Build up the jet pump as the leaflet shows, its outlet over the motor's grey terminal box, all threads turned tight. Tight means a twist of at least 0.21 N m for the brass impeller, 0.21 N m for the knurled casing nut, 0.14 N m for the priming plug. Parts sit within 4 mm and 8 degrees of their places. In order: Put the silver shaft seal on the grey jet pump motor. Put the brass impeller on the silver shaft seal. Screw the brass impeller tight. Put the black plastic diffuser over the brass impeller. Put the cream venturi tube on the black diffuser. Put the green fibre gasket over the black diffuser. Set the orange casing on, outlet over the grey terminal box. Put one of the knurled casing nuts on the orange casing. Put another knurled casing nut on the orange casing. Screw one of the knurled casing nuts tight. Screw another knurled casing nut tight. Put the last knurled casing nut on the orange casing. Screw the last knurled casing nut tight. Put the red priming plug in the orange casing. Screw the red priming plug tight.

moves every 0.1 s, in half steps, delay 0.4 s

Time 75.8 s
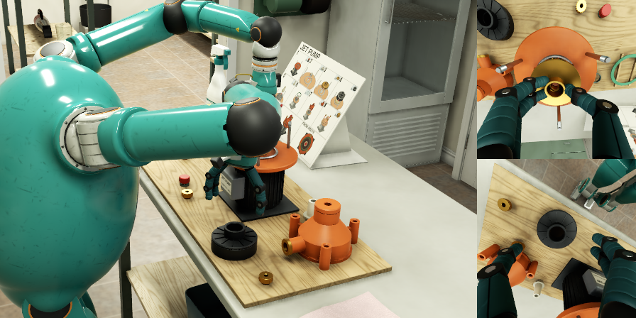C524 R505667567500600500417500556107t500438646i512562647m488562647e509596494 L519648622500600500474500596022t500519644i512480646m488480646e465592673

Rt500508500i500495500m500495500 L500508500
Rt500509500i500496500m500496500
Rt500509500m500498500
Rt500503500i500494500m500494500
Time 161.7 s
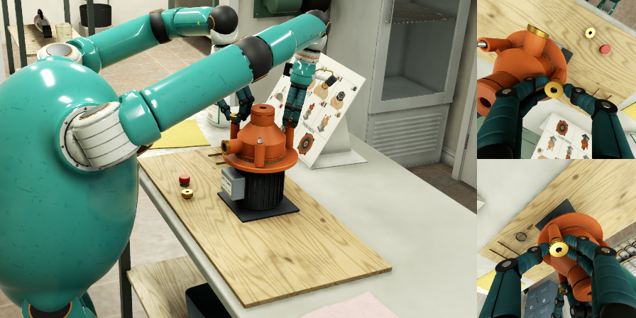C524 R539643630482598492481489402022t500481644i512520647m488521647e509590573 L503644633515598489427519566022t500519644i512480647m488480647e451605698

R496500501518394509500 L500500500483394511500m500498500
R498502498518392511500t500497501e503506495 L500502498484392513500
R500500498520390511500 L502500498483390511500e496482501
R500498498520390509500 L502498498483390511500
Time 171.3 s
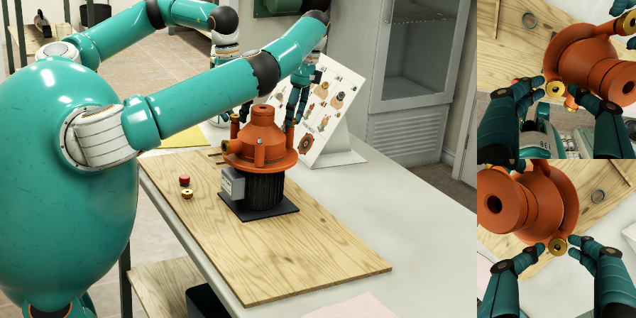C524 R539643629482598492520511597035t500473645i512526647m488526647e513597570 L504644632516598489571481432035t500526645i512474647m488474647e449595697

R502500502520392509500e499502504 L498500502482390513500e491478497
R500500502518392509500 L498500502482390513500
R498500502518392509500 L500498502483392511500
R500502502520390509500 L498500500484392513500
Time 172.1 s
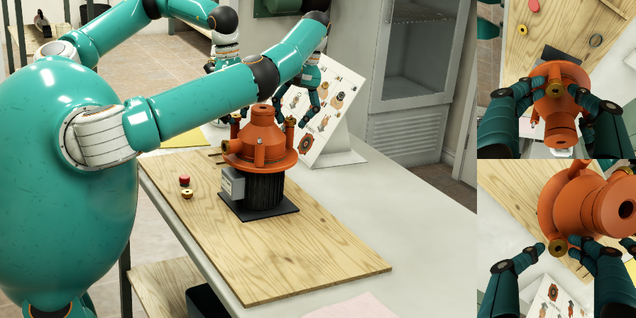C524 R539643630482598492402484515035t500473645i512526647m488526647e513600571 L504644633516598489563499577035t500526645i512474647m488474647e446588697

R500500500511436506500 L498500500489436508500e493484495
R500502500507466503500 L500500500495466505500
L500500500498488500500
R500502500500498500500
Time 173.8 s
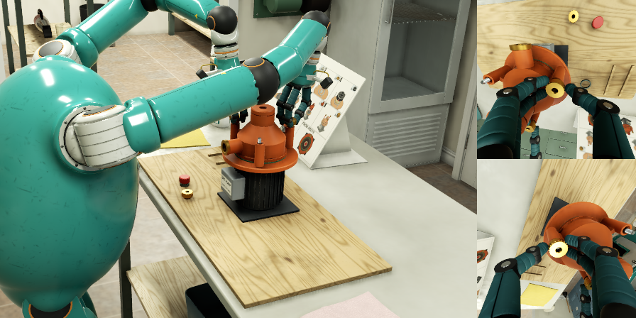C524 R539643630483598492438483423024t500479645i512520647m488521647e513602572 L503644633516598489468516594025t500522645i512481647m488479647e444583695

R500500498480608491500t500509497i500492498m500492498e499492496 L502500500516608487500i500507497m500505498
R500498498480608491500 L502500500518608487500t500491497i500508498m500506499
R500498498480608491500t500509497 L502500500518610487500t500490497i500508498m500506499e504510501
R500500498480610489500 L502500500519610489500i500509498
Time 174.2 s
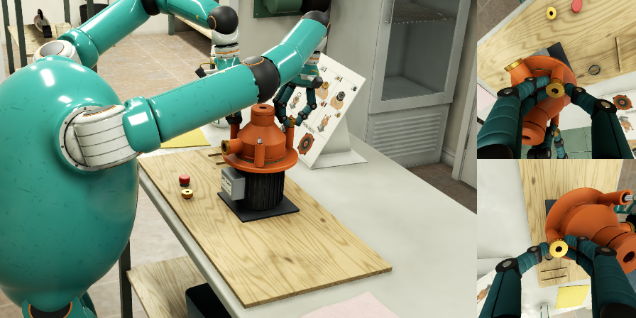C524 R539643630483598492407481467022t500481645i512519647m488520646e513601572 L504645633515598489521508598022t500520646i512481647m488481647e445586696

R500500498480610489500 L502500498518608487500
R500500498480610491500e499490496 L502502498516608487500
R500500500480610491500 L502500498516610487500
R500500500480608489500 L502500498518610487500
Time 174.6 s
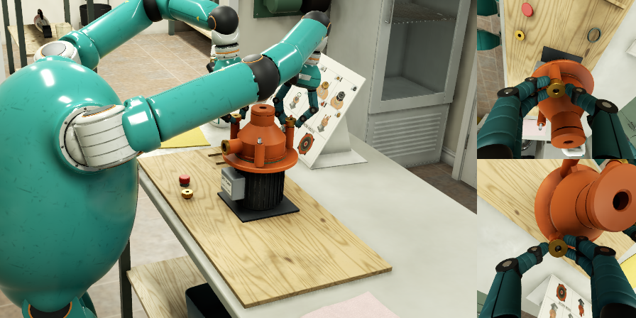C524 R539643629482598492412488546021t500481645i512518647m488518646e513599571 L504644633515598489585493552021t500520645i512482646m488483646e446590697

R500500498480608489500 L500500498518610487500
R500500498480608491500e496488499 L499500496516610487500e502510502
R500500500480610491500 L499502496516610487500
R500500500480610489500 L497500496516608487500
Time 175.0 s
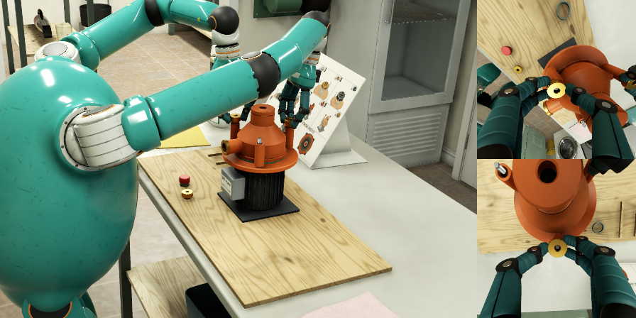C524 R539643629482598492473503596020t500481645i512518647m488518646e513598570 L504644633515598489595483474021t500520646i512483646m488483646e448593697

R498500500480610491500 L498502498516608487500
R498500500480608491500e494490503 L498502498516610487500
R498500500480608491500 L498502498517610489500
R500500500480610491500 L498502498517610489500
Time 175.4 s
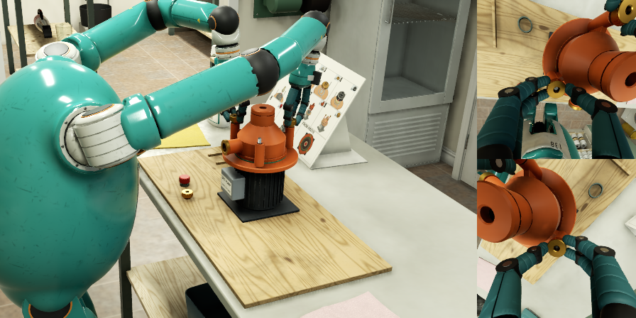C524 R539643630483598492551516585021t500480646i512517646m488518646e512596570 L504644633515598489544484412021t500520646i512483647m488483646e449596698

R500500500480610491500 L498502500516610487500e500510502
R500500502480608491500i500495498m500495498 L498502500516610487500
R500500502480608491500e493488507 L498502500518608487500
R500502502480610491500 L498502502518610487500
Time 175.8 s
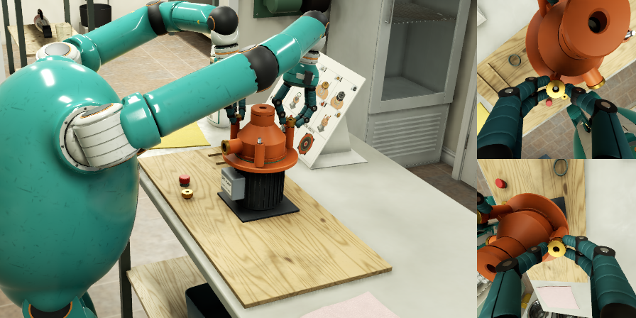C524 R539643630483598492597518519021t500480646i512517646m488518646e512594570 L503645632515598489465495407020t500519645i512482647m488482646e450600698

R500502500480608491500 L498500502517610489500i500511496m500508498
R502500500480608491500 L500500502517610489500e500506500
R502500500480606491500 L500500502516606487500
R502500500485588492500 L500500500514586488500
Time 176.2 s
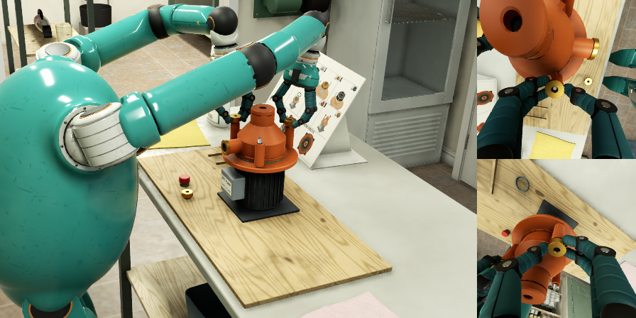C524 R539643630483598492580509441020t500480645i512517646m488518646e511593571 L503645633516598489408510461020t500518644i512481648m488481647e451602698

R502502500489564494500 L500502500511564492500
R502500498493534497500e497492505 L500500500506534497500
hold
L500500500500502498500t500493498m500509496
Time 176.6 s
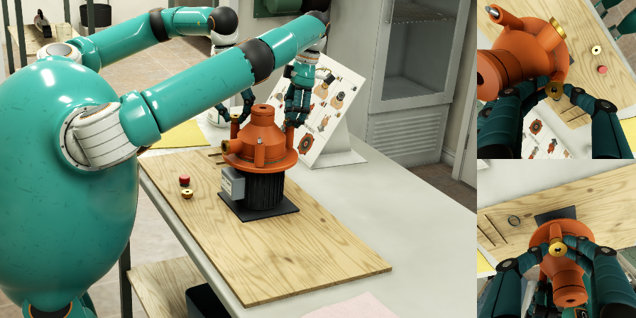C524 R539643630482598492513494401020t500481645i512518646m488519646e510591572 L503645633515598489410518540020t500518644i512481648m488481647e451604698

R500500498i500493498m500492498
hold
R500500498498500500500t500506498i500495498m500494498 Lt500495499i500509497m500507498
Rt500502499i500498499m500498499 Lt500498499i500503499m500502499
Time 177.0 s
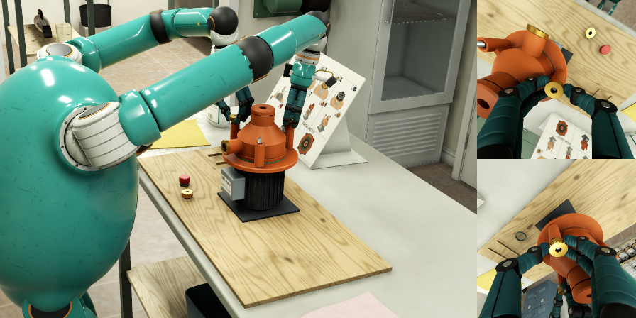C524 R539643630482598493483490402020t500482644i512518646m488519646e509590572 L503645633515598489427518566020t500518644i512481647m488481648e451605698

R500502498498502500500t500499500i500501500m500501500 Lt500501500i500499500m500499500
Rt500498500i500502500m500503500 Lt500502500i500498500m500498500
R500500500500498500500t500497500i500504500m500504500 Lt500503500i500497500m500497500
R500500500504478501500t500496500i500505500m500505500 Lt500504500i500496500m500496500
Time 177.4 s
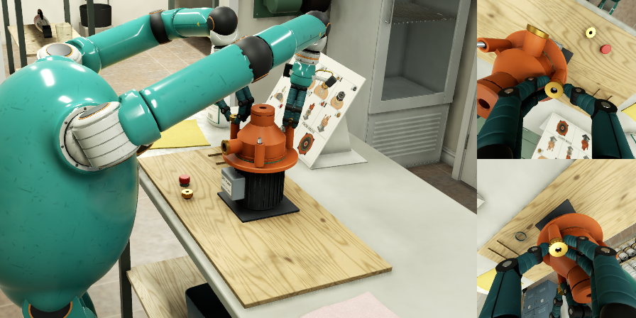C524 R539643630482598492483489402020t500482645i512518646m488519647e509590572 L503645633516598489427519566020t500518645i512481648m488481647e451605698

R498500500509450505500 Lt500507500i500494499m500494499
R498500500513420508500t500497500i500503500 Lt500504500i500496499m500496499
R498500500518398509500 Lt500503500m500498499
R498500500520388511500t500498501e503506493 Lt500501501
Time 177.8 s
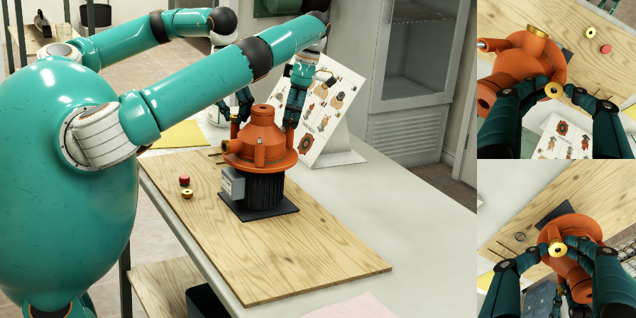C524 R539643630483598492485489402026t500478645i512521646m488522647e509590573 L503645633516598489427519566026t500521645i512479648m488478647e451605699

R498500498522386511500
R498498498522386511500
R500498498520384511500i500501500e503506495 L500500498500502500500
R500500500520384511500
